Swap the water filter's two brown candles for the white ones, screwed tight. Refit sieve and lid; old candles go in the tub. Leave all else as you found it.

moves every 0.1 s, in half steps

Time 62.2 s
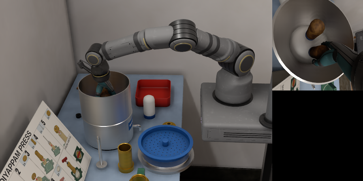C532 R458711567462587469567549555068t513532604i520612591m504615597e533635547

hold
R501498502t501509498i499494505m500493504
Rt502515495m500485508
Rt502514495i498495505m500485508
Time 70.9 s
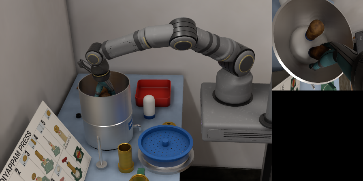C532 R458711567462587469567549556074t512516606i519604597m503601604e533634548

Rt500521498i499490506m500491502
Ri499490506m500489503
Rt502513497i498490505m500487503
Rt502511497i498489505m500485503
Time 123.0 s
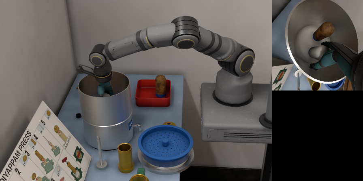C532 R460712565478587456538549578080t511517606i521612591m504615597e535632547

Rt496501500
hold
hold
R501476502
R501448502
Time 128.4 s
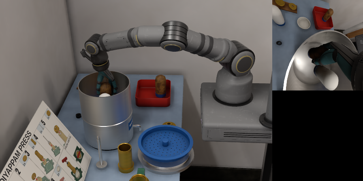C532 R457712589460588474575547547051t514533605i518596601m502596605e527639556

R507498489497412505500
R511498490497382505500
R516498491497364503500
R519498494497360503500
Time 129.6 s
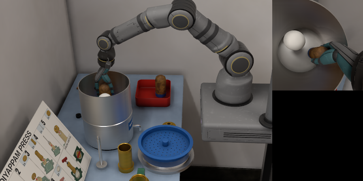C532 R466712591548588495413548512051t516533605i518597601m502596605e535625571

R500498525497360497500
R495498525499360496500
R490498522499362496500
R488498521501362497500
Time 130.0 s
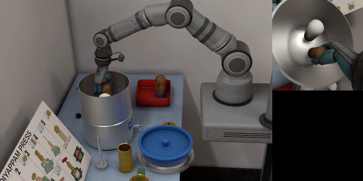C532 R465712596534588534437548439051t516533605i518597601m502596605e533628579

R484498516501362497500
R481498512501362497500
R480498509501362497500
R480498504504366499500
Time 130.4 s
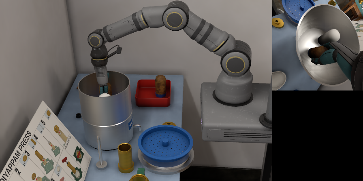C532 R461712597495588547507548412051t516533605i518597601m502596605e530633584

R482498502504386501500
R485498500504412501500
R490498503503450501500
R493500504504478501500
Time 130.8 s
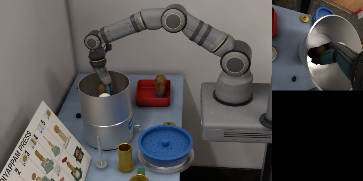C532 R458712596469588536555548432051t516533605i518597601m502596605e529635585

hold
hold
Rt496502500i500499501m500507498
Rt489477501i502506496m500516493
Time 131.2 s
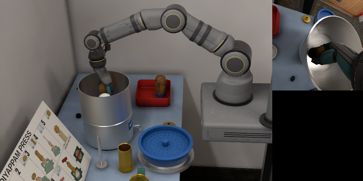C532 R458712596468588536557548433052t515533605i518598600m502597605e529635585

Rt487477501m501516493
Rt488479499i503506496m501515491
R497500505t499494500i502506496m500508496
Rt506505501i500506496m500503499
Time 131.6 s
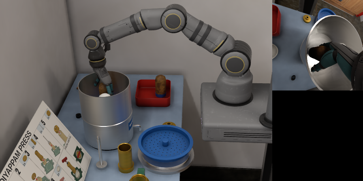C532 R457711596468587537557549434080t503511606i521603597m503616596e529635585

Rt508509501i498506496m499499502
Ri496506495
Ri496506495m500498501
Rt501502500i500504497
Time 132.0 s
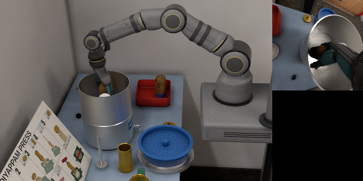C532 R457712597468587537557549434080t510519607i518609593m502615598e529635585

Ri502502499
hold
Rt500499500
R501498502500504500500i501500500m501501499
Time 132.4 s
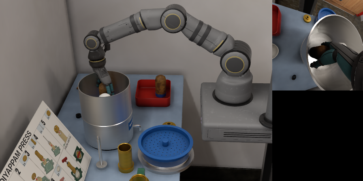C532 R457712597468587538556549434080t511520607i520611591m503614598e529635585

R502498506505524503500
R506498511510552505500
R514498510509588503500
R520498508505616503500e507486481
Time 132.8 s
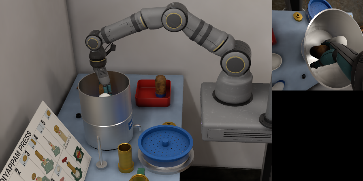C532 R459711598484584551526554420080t510520607i520611591m503615597e530634583

R523498505503632501500t500496500e506486479
R523498501500638500500t500492500e508484479
R525500494500638500500t502492500
R522500491500638500500t503493500
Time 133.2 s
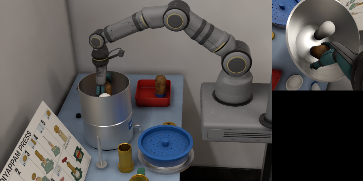C532 R465711598529584546455555429080t511516607i520611591m503615597e531631579

R518500486500638500500t504495500
R515498481500638500500t501497500
R509498476500638500500t498499500i500501499
R503498476500638500500t496499500
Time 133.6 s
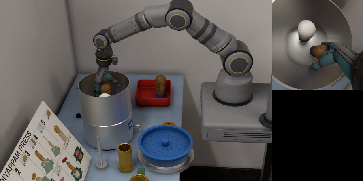C532 R468711593554584506417555491080t512512607i521611591m503615597e533628574

R496500476500638500500t497500500
R493500477500638500500t498500500
R487500479500638500500
R484500482500638500500
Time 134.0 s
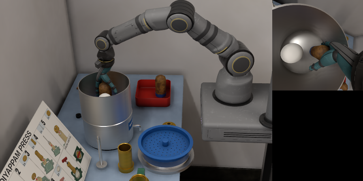C532 R466711587539584462441555559080t509512607i521612590m503615597e533627568

R479500488500638500500e493516458
R477498493500638500500
R476498497500638500500
R475498502500638500500
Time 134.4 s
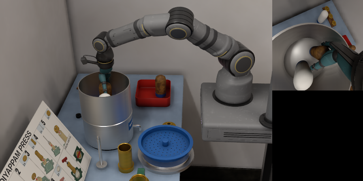C532 R460711585495584445509555583080t508514607i521612590m503615597e532630561

R477500505500638500500t506498500
R478502511501634497500t504498500
R488502514504614494500t501499500
R497502516510586491500t498499500
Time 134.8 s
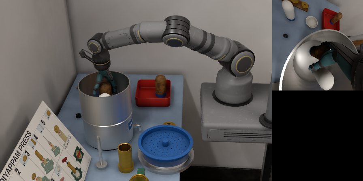C532 R456711588459585467567553552080t511512607i521612590m503615597e529636557

R501500510508550491500
hold
hold
hold
R501500502500500500500t503490499i499494505m500493504
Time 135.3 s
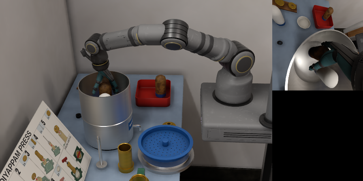C532 R456712589458587475576549543080t509511607i521612590m503615597e527638557

Rt502492499m500484508
Rt500501500i498493505m500484508
Rt500521500i498491506m500487505
Rt501526500i499491506m500491502
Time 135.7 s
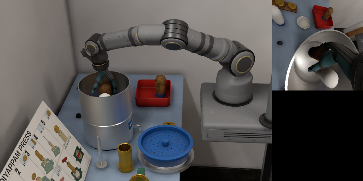C532 R456712589458587476576549543079t511511607i519604596m503601604e527638557

Rt502521499m500491502
Rt502513498i500491504m500489502
Rt501508498m500486503
Rt501509497m501485503
Rt502513495
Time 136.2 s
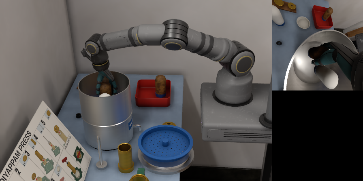C532 R457712589458588476576548543054t512531606i519597600m503597605e527639557

Rt503516493
Rt503519492i499495503
Rt503520491
R498498501499496503500
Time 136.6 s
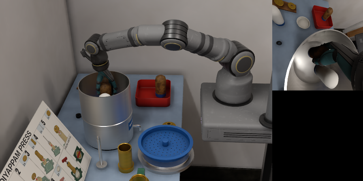C532 R456712589459588476576548543051t514535604i518599600m503598604e527639557

R500498500499476503500t502519491
R503498497499448503500t501519491
R508496493499412503500t499519491
R512496492497384503500t498519491e521466500
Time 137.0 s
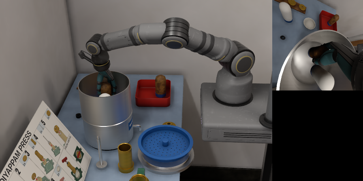C532 R457712587467588465561548563051t514535604i518599599m502598604e528636557

R517496494497366503500
R520498498499362503500t499520491
R520498502499362503500
R521496506498362501500
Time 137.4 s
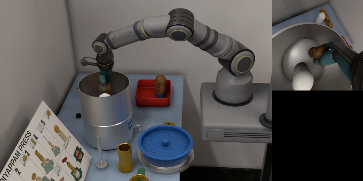C532 R462712586506587452491549587051t511535604i518600599m502598604e532630559

R518496511496362499500
R518498515496362499500
R514498518496362499500
R511498520497360499500
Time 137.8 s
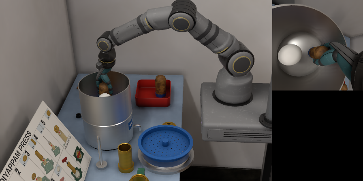C532 R466712589541587474427549547051t511535604i518599599m502598604e535625567

R505498522497362499500
R501498523497362499500
R495498523497362499500
R492498521499362498500e484524537
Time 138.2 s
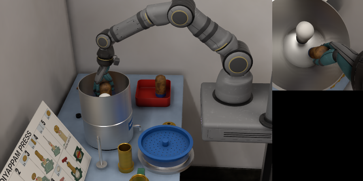C532 R467712594546587516417549472051t511535604i518599600m503598604e535626577

R487498519499362498500
R484498516501362497500
R481498512501362497500
R480498509501362497500
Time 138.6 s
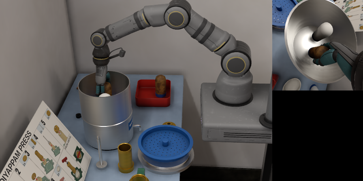C532 R463711597517587546469549418051t511535604i519599600m503598604e532631582

R480498502501362497500
R480498498502366499500
R482498497502388499500
R488498495502414499500
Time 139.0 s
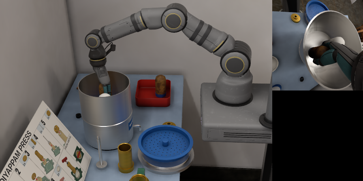C532 R458711597477588543541548422051t511535604i519600599m503599604e529635585

R493498498502450499500
hold
hold
hold
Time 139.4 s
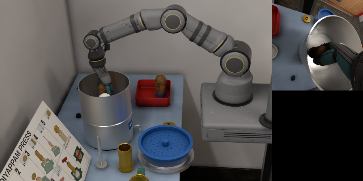C532 R457711596468588536557548433051t511535604i519600599m503599604e529636585

Rt500499500i501506496m500508497
Rt498482502i502507495m500515492
R499498503t498476503m500515493
Rt498479502i502509493m500513492
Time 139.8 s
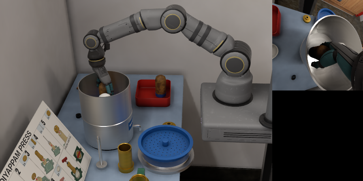C532 R457711596468587537557549434077t510519606i520606595m503613598e529636585

Rt501500500m500505497
Rt502511499i500505497m501501500
Rt503514499
Rt502510499
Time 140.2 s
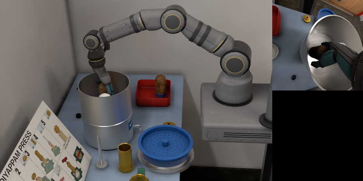C532 R457711597468587537557549434074t512526606i521612591m503615596e529636585

Rm500499501
hold
Rt500500499
Rt500498500
Rt500498500
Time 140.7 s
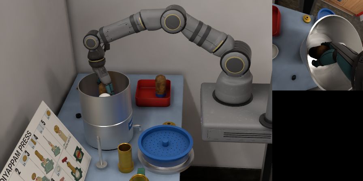C532 R457711597469587537557549434071t512529605i521611592m503615597e529636585

R501498502501504502500t500501500
R504498507506524504500
R508498512511552507500
R512498511510588505500
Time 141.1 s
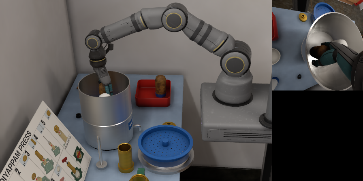C532 R458711598475585547540553425070t512530605i521611592m503615597e530634584

R520498508505616503500t501501499
R522500503501632502500t501501499i501505495
R523500499500636500500t501502499e505484477
R523500493500638500500i500505495e507484475
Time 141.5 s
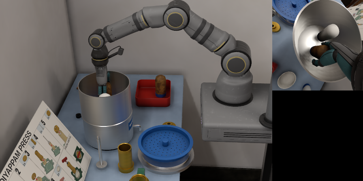C532 R464711599518584551471555421069t513532604i521613590m503615597e531631581

R522498489500638500500t500501500i500505495e508484472
R518500484498638501500i500505495
R513498481498638501500t500499500i500501499
R510500478498638501500i500497502
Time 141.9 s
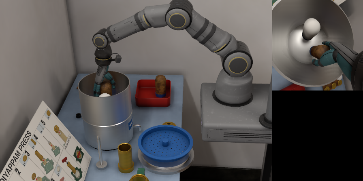C532 R468711594551584518421554473070t513532604i521616587m503615597e533628576

R505498475500638500500i500495504
R498500475500638500500t500501500
R493500477499638498500i500503497
R488500481498638501500i499505495
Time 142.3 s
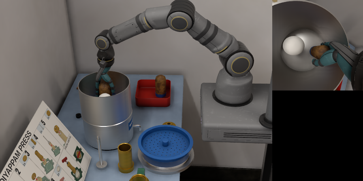C532 R467711588546584471429555544067t513533604i521611591m503615597e534627570

R484498484500638500500
R481498487500638500500i499505495
R476500491500638500500t500499501i500502498e489518459
R476500497500638500500t499498501i501501500e486524463
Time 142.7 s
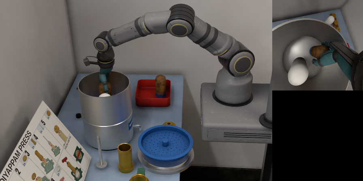C532 R462711585507584446490555583069t513533604i520613590m503615597e533629563

R475500502500638500500
R476500510500638500500i501499501
R479500513502634499500
R488500514505614496500
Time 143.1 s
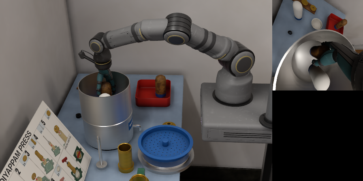C532 R456711587463584460557554562070t512531605i521612590m503615597e530634558

R496500514508586491500t500501499
R501500510506550492500
hold
Rt501501499
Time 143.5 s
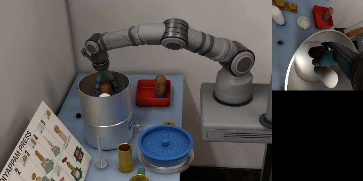C532 R456711589457587475576550543068t513532604i521612591m503615597e528638557

hold
hold
R498500501500500500500t503514495i498489508m500487506
Ri497491507m500484508
R501500502t503518493i498490506m500484507
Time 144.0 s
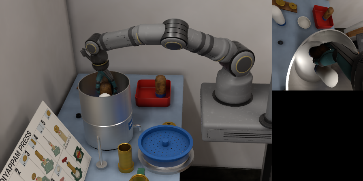C532 R456711588457587475575550543054t514537602i519605596m503603603e527638557

Rt504522490i498490506m500488504
Ri498488506m500487503
Rt503522490i497487506m501484504
Rt502523489m501484504
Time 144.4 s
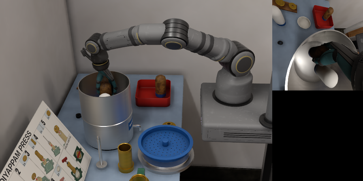C532 R456711589457587475576549543051t515536603i518600599m502600604e528638557

Rt501523489i498491505m502484504
hold
hold
hold
R501500497500476500500
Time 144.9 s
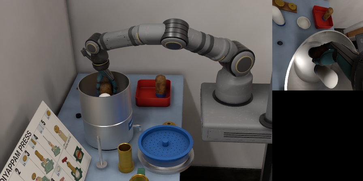C532 R456711589457587476576549543051t515535604i517600599m502599605e528638557

R504500494500446500500
R508500493501410502500
R514498491499384503500t501524488
R517498493498368501500t500525488
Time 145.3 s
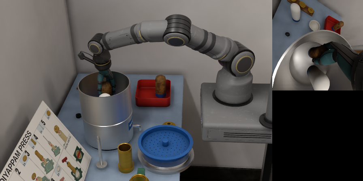C532 R458711587474587458546549574051t515535604i517600599m502599605e530634557

R520500496500362500500t498525488e521466514
R521500501500360500500t497525487
R521500506500362500500
R520500510498362501500
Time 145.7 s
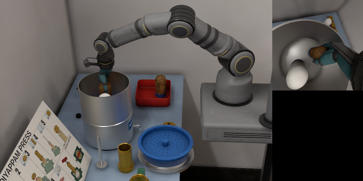C532 R463711586516587454471549582051t512535604i517600599m502599604e534628561

R519500515498362501500
R514498518498362501500
R511498522500362500500
R505500523499362498500
